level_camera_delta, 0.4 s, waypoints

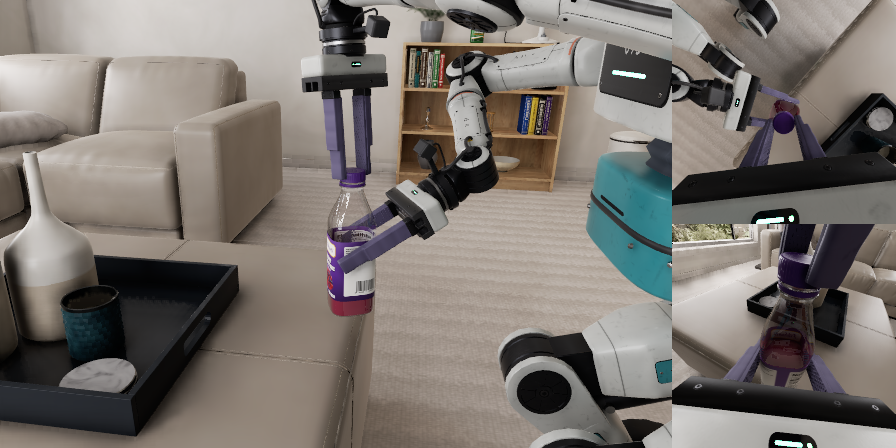R 13 320 753, -84 50 -19, -22 0 97, 68. L 26 181 758, 8 99 -9, -76 1 -65, 39. Camera 888, 0 34 94, 100 -1 0

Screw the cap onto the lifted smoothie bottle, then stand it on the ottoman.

R500498500500500500495 L502502500501599501461
